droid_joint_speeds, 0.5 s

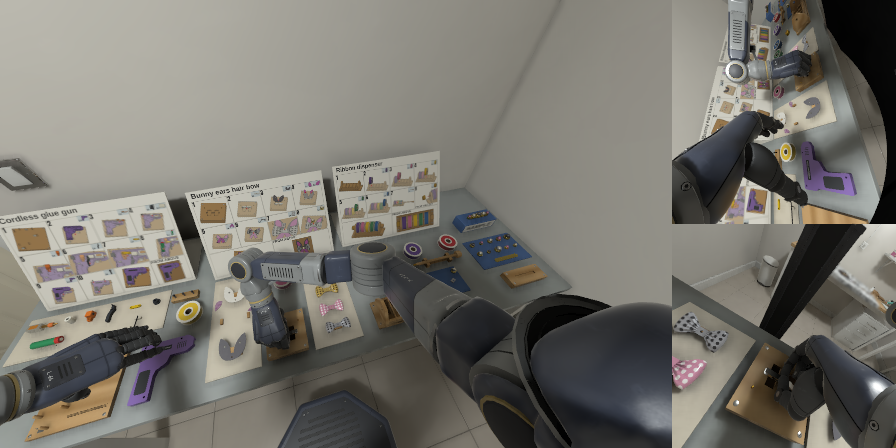R joints -15 59 -79 46 90 -102 -117, 342 57 26, -1 -15 -99, -100 -1 1, 0, tips 18 38 106, 19 51 107, 6 43 71, -10 40 63, -21 39 57. L joints 101 23 -50 121 67 -116 -82, 310 354 179, 27 17 -95, -43 90 4, 96, tips 15 12 123, 21 -106 124, 4 -106 125, -13 -107 122, -28 -104 102. Torso joints 626. Base. Camera 110 -19 688, 66 -18 -73, -26 -96 0

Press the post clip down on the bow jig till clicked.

[-0.06, -0.02, -0.06, -0.14, 0.03, 0.08, -0.10, 1.00, -0.002, -0.009, 0.009, -0.004, 0.010, 0.011, 0.000, 0.000, -0.008, 0.000, 0.000, -0.008, -0.001, 0.002, -0.007, -0.01, 0.00, 0.00, -0.01, -0.01, 0.01, 0.00, 0.00, 0.000, 0.000, 0.000, 0.000, 0.000, 0.000, 0.000, 0.000, 0.000, 0.000, 0.000, 0.000, 0.000, 0.000, 0.000, 0.001, 0.000, 0.000, 0.000]
